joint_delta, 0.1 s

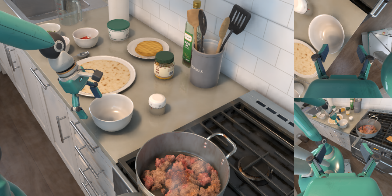R joints -9 -17 115 48 76 101, 293 -64 389, 5 92 -39, 98 -12 -16, 96. L joints 55 -17 129 5 36 103, 263 470 128, 35 9 -93, -22 -96 -17, 81. Torso joints 560. Camera 558 -259 773, -13 77 -62, 99 17 1

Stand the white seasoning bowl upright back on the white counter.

R500500500500499500500 L501461467493573509515
